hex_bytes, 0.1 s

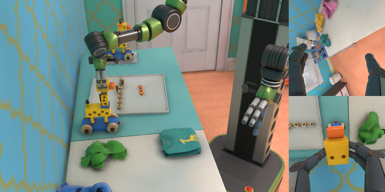R -211 777 1258, 0 100 0, 7 0 -100, 40, tips 0 -28 144, 12 29 146, -12 29 146. L 328 712 854, -45 66 -59, 40 75 53, 126, tips 0 75 145, 12 -74 147, -12 -74 147. Base. Camera 1029, -2 56 83, 100 4 0

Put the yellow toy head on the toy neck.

7F97F381B7DF818802CCE800800800800800800800800800800800800800800800000800800800800800800800800800800800800
